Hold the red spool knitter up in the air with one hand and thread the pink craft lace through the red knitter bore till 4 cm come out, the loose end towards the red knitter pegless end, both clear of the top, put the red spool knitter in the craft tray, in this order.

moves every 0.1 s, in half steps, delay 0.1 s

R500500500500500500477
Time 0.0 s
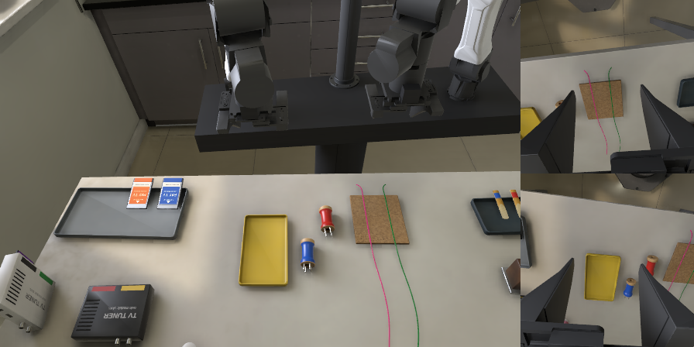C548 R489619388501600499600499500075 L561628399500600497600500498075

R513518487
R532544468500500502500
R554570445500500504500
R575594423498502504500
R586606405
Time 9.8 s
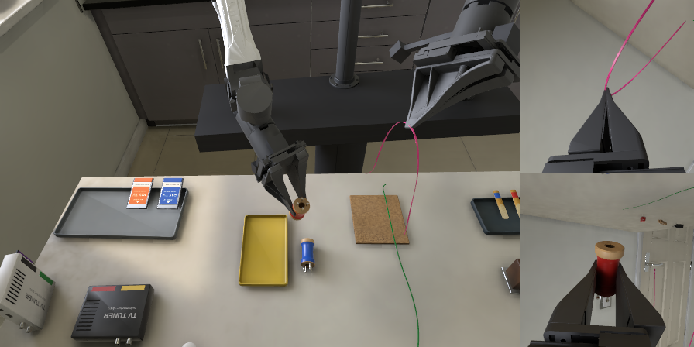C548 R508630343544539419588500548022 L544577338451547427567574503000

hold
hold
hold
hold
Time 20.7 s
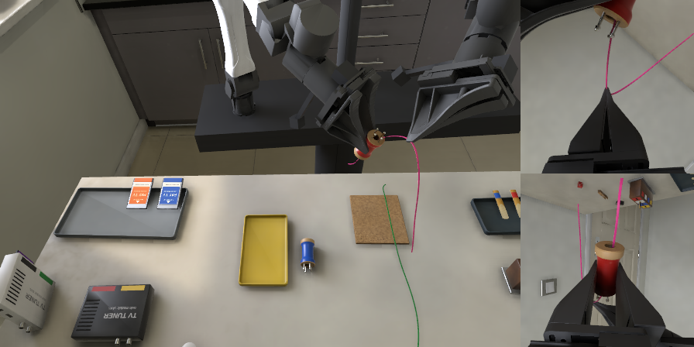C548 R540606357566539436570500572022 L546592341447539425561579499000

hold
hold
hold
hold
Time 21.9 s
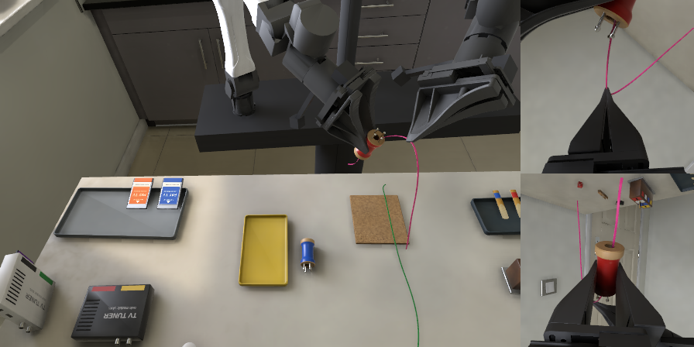C548 R540606357566539436570500572022 L546592341447539425561579499000

R478538497510502505500 L473500490494500504500
R456568495515502509500 L445528476496502504500
R433590488517502511500 L420554467496506504500
R419606483517504513500 L402580460500510502500
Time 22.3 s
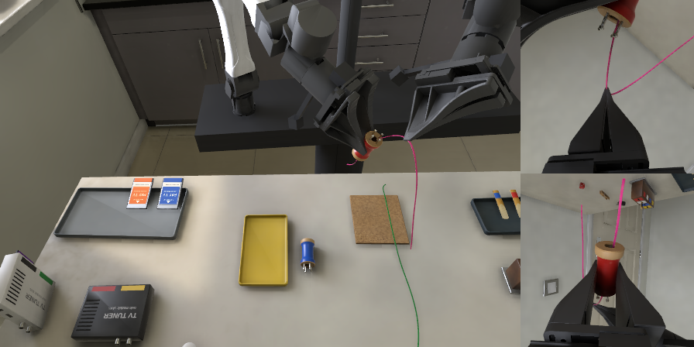C548 R537607356565539435571500570022 L544592341446538425560580497000

R415604478515502513500 L394590459500512502500
R421592477511502513500 L394578463496514502500
R425582475509500511500 L392558467492516505500
R425580475507500510500 L390548469488518507500
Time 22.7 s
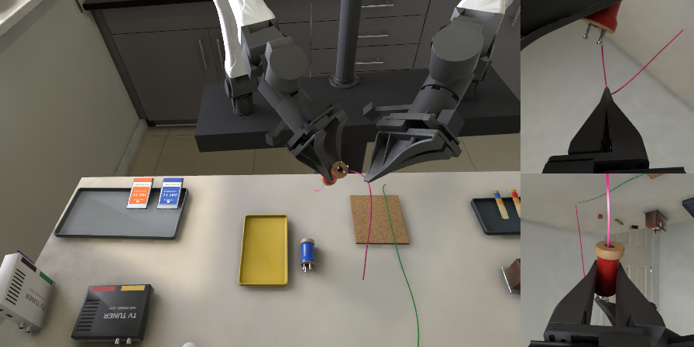C548 R522622352557549435576498565022 L529611336442543431563578496000

R423584475509500511500 L390550469488520507500
R421590475509500511500 L390560473490520507500
R422586473509500511500 L391570475492522505500
R422580469507502510500 L391576479494522504500
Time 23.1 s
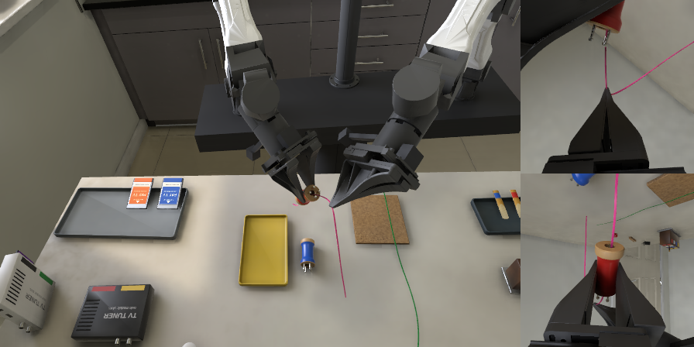C548 R509633348552556435579499562022 L516620332437541434561579491000

R420576469509502511500 L393582483496522502500
R420574469509502511500 L397588487498522500500
R418578473513504513500 L404594494500520498500
R417576477517506517500 L414600498504520496500
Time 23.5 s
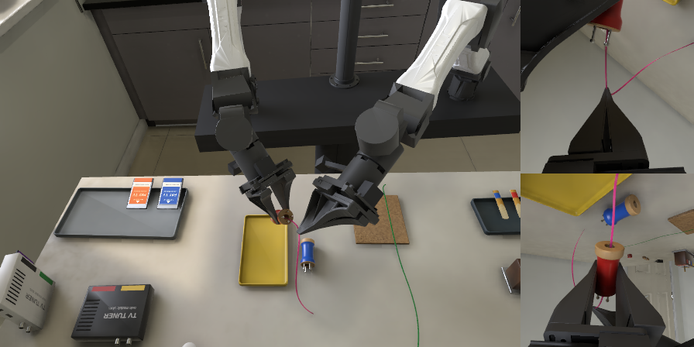C548 R496645345545564438582498558022 L502631328432540439559579486000

R429566479515506517500 L428596501504518494500
R443556486515504515500 L443588506507516492500
R460540491 L463570512
hold
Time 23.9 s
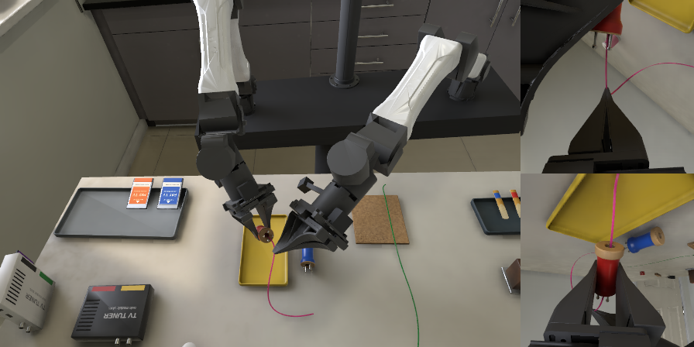C548 R488653342540570441583499555022 L493641326429540442559579483000

hold
hold
R488508495502502506500
L489528515
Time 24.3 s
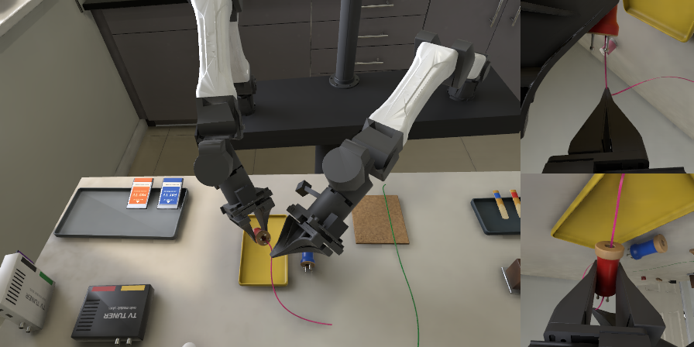C548 R487654342540571441583499555022 L493642326429541443559579483000

hold
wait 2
L509492519498506500530
R490510497504502504500 L531456524494504504500
R496514500512504507500 L560430540492504505500
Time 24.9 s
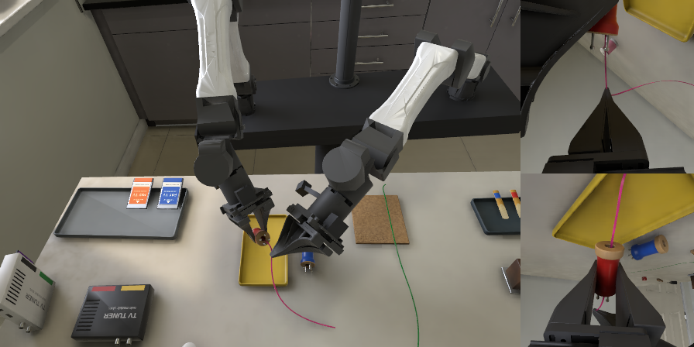C548 R487654342539571441584500555022 L493642326429541443559579484012

R500522502523510512500 L581386549487504509500
R502528504535514514500 L585338544479504517500
R501534508545520517500 L592316532
R503540518551524519500 L598336530477502517500
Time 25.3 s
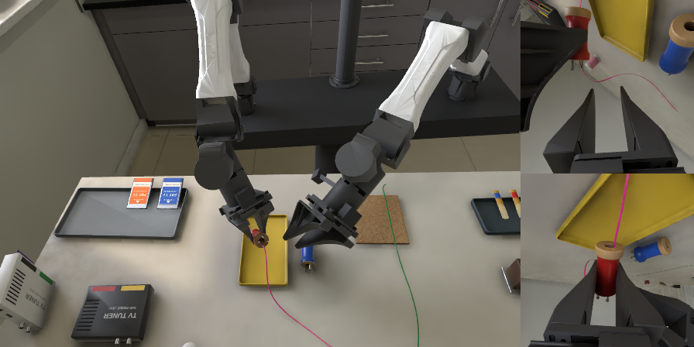C548 R487655341535575444585499553022 L506641337431548445563577488030

R498544528557528522500 L604380539487504509500
R494548534559528524500 L597422544496504502500
R490546537560528526500 L581450543
R489546539560528526500 L556466536
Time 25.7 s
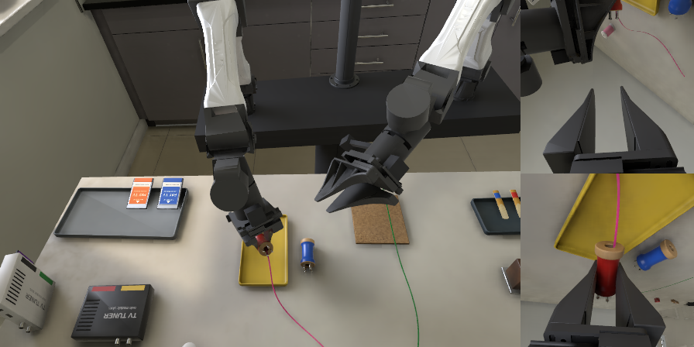C548 R489658339525587457589497545022 L520624341430541441559579484030

R487542541560528526500
R489540543560528526500 L519482521
R491538546560528526500
R491536546556526526500
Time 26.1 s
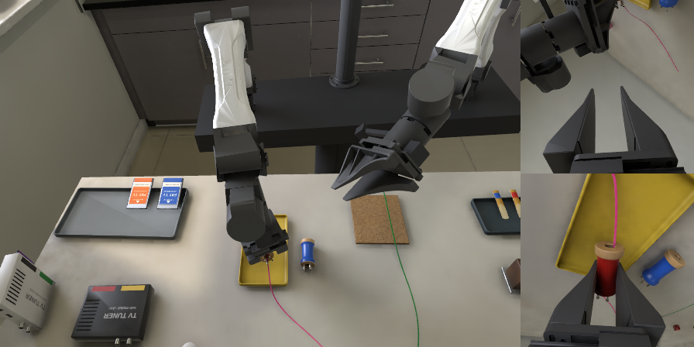C548 R489662340513596475594497535022 L524621343430541442559579484030

R491534548554524526500
R491532550547520521500
R491534546541516519500
R492540538529512514500
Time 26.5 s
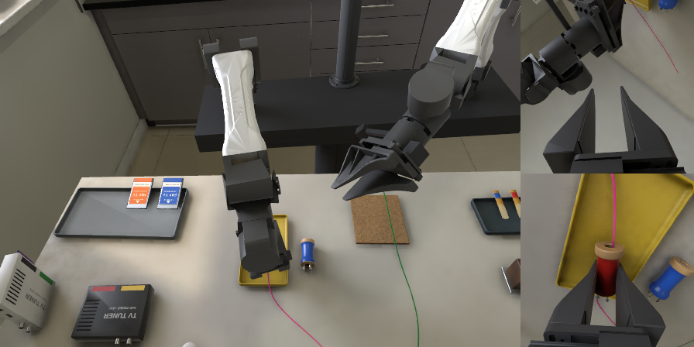C548 R489666341503600493597499525022 L524622343429541442559579484030

R494548526519508511500
R497542518
R497536514508504507500
R497536514
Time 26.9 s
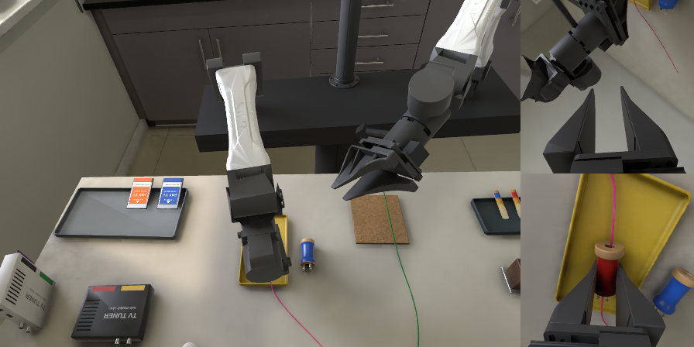C548 R488669343500600499597500523022 L524622343429541442559579484030

hold
R497530514508504505520
R498498502500502504500
R499464492492502503500
R501456490490502503500
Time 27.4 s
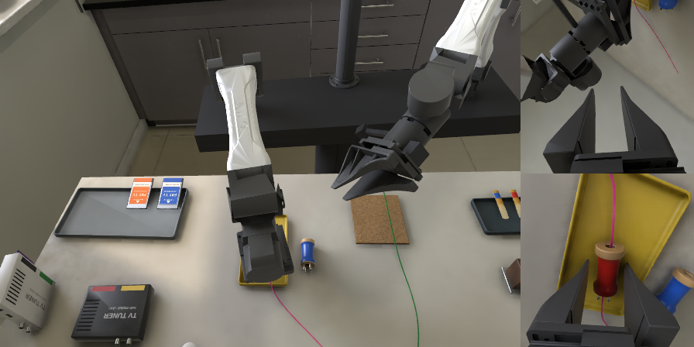C548 R488669343500600499597500522042 L524622343429541442559579484030

R501452490
R501440490
R498422494
R488398505492502501500
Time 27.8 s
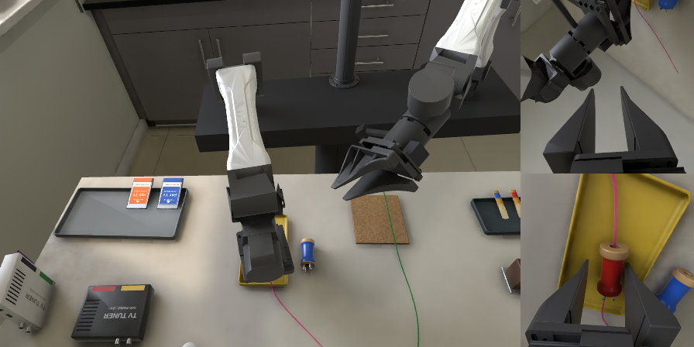C548 R488667343500600499597500522042 L524622343429541442559579484030

R473374520494500502500
R453360545496500504500
R440358566498498504500
R429372580
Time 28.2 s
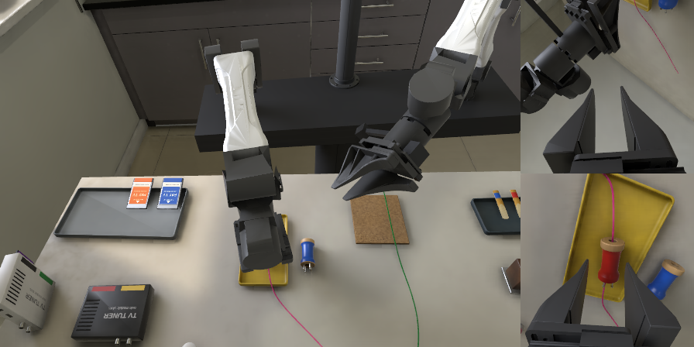C548 R486655345500600496598501522042 L525622343429541442559579484030

R432396584506496504500
R450430565
R471458544
hold
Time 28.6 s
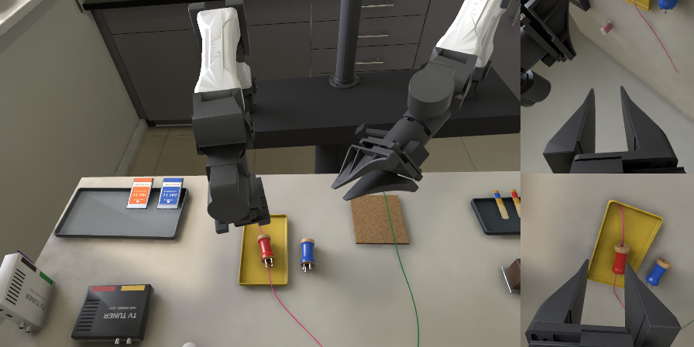C548 R478641353500600495598501521042 L525622343429541442559579484030

hold
hold
hold
hold
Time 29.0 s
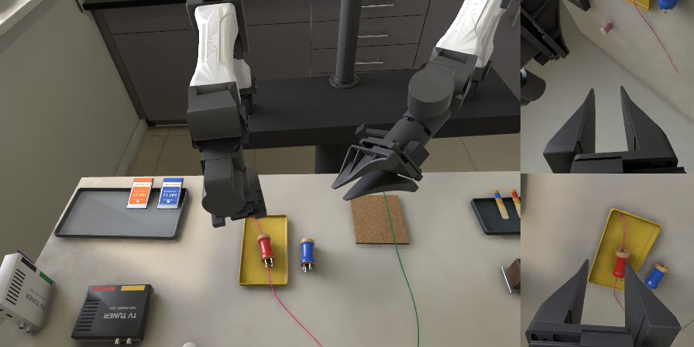C548 R477640355500600497598501522042 L525622343429541442559579484030

hold
hold
hold
hold
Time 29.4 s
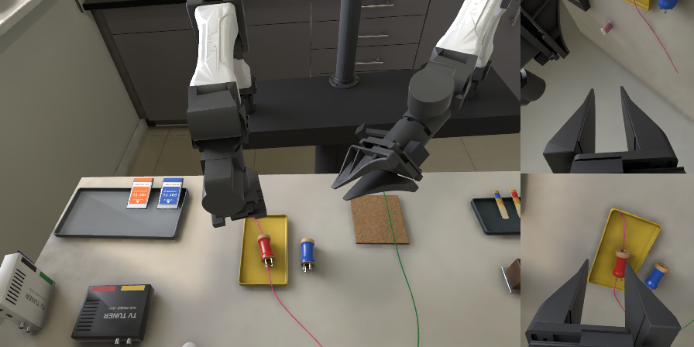C548 R477640355500600497598501522042 L525622343429541442559579484030

hold
hold
hold
hold
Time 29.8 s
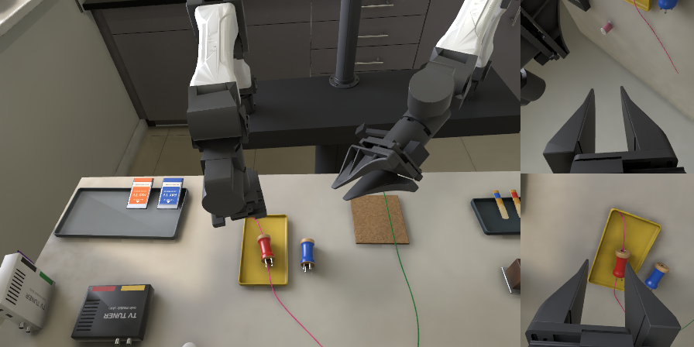C548 R477640355500600497598501522042 L525622343429541442559579484030

done
